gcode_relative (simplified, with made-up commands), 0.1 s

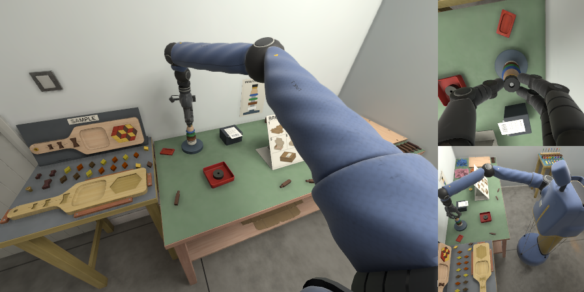R 998 -114 195, 0 -1 -100, 99 -16 0, 24, tips 0 -25 176, 15 22 178, -15 22 178. Base. Head -17 39. Camera 141 -29 701, 74 -23 -63, -30 -95 0

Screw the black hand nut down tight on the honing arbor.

G91 G1 X0.0 Y0.0 Z0.0 A0.0 B0.0 C-0.4 S25.7
M100 (thumb) 0.0 -2.5 0.5
M100 (index) 0.0 1.7 0.6
M100 (middle) 0.0 1.7 0.6
